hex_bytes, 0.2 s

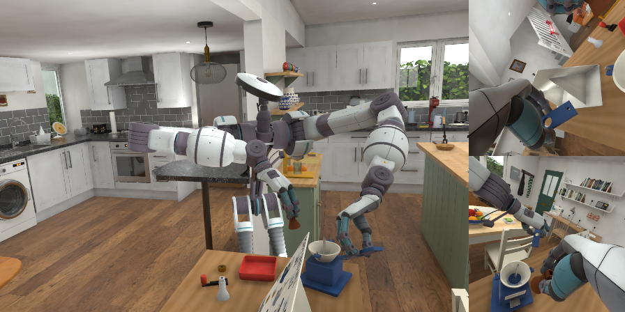R 172 445 1118, 27 96 -9, 23 -16 -96, 11, tips 22 42 153, 34 74 155, 9 72 154. L 335 483 897, 0 77 -63, 90 28 34, 31, tips 21 -33 153, 34 -84 154, 9 -84 154. Base. Camera 691, -1 20 98, 100 5 0

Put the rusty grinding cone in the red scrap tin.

63F6E18CC8207C288AFFF7EE7F9804800800800800800800800800800800800800DD6800800800800800800800800800800800800
